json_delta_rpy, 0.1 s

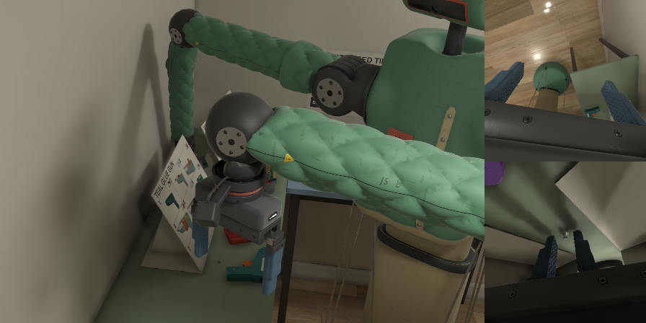R -49 -833 839, 2 49 -87, -100 5 0, 24. L 797 -26 1415, 0 0 -100, 0 -100 0, 110. Base. Camera 1273 329 1888, -71 -53 -46, -62 79 5

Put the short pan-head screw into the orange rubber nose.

{"right": {"grip": 0.00}}
